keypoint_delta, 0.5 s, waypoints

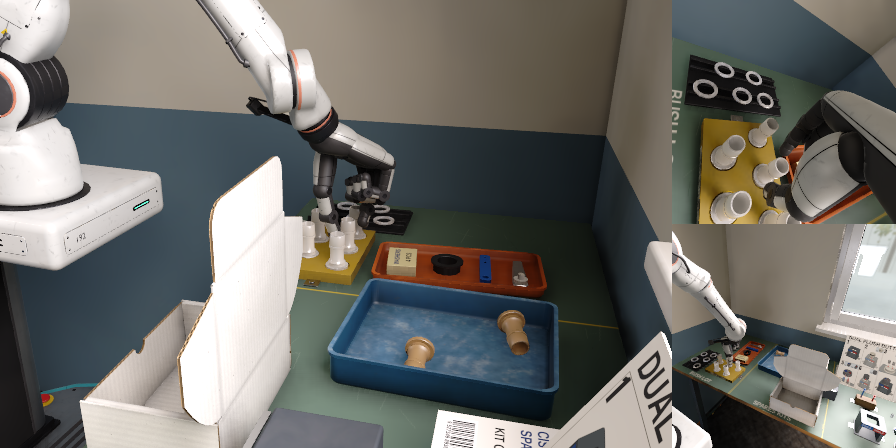R 25 407 1056, 2 100 0, 76 -1 65, 26, tips 21 33 176, 22 99 178, 9 62 95, -14 58 84, -30 57 77. Base. Camera 478, 0 36 93, 100 0 0

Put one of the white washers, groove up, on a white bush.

R500481504497500496504500502t500497500i500503500m500499510r500500507l500499508
